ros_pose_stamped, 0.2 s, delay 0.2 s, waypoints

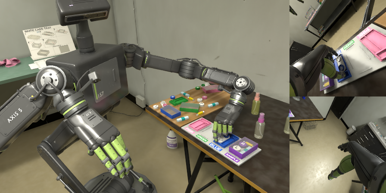R 381 -328 248, 0 0 -100, 100 0 0, 96, tips 15 -12 123, 21 106 124, 4 106 125, -13 107 122, -28 104 102. L 534 177 32, 8 -7 -99, 42 91 -4, 45, tips 15 -5 125, 15 -88 126, 6 -43 74, -10 -40 66, -21 -39 59. Base. Camera 709 -628 620, -51 74 -44, 84 53 -8
right_pose: {position: {x: 0.3808, y: -0.3282, z: 0.2485}, orientation: {x: -0.707, y: -0.707, z: 0.000, w: 0.001}}
right_gripper: {position: 0.0960}
right_thumb: {thumb_x: 0.0149, thumb_y: -0.0120, thumb_z: 0.1231}
right_index: {index_x: 0.0211, index_y: 0.1056, index_z: 0.1242}
right_middle: {middle_x: 0.0039, middle_y: 0.1063, middle_z: 0.1253}
right_ring: {ring_x: -0.0126, ring_y: 0.1067, ring_z: 0.1216}
right_little: {little_x: -0.0282, little_y: 0.1043, little_z: 0.1022}
left_pose: {position: {x: 0.5344, y: 0.1766, z: 0.0323}, orientation: {x: 0.216, y: 0.975, z: -0.028, w: 0.046}}
left_gripper: {position: 0.0454}
left_thumb: {thumb_x: 0.0146, thumb_y: -0.0051, thumb_z: 0.1246}
left_index: {index_x: 0.0152, index_y: -0.0875, index_z: 0.1259}
left_middle: {middle_x: 0.0063, middle_y: -0.0435, middle_z: 0.0742}
left_ring: {ring_x: -0.0101, ring_y: -0.0399, ring_z: 0.0663}
left_little: {little_x: -0.0211, little_y: -0.0394, little_z: 0.0590}
base: {forward: 0.0000, left: 0.0000, turn_left: 0.000}

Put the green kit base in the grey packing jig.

right_pose: {position: {x: 0.3805, y: -0.3277, z: 0.2487}, orientation: {x: -0.707, y: -0.707, z: 0.000, w: 0.001}}
left_pose: {position: {x: 0.5331, y: 0.1778, z: 0.0591}, orientation: {x: 0.216, y: 0.975, z: -0.028, w: 0.046}}
left_gripper: {position: 0.0574}
left_thumb: {thumb_x: 0.0156, thumb_y: 0.0054, thumb_z: 0.1241}
left_index: {index_x: 0.0152, index_y: -0.0990, index_z: 0.1254}
left_middle: {middle_x: 0.0063, middle_y: -0.0435, middle_z: 0.0744}
left_ring: {ring_x: -0.0102, ring_y: -0.0400, ring_z: 0.0663}
left_little: {little_x: -0.0207, little_y: -0.0395, little_z: 0.0592}
base: {forward: 0.0004, left: 0.0000, turn_left: 0.000}
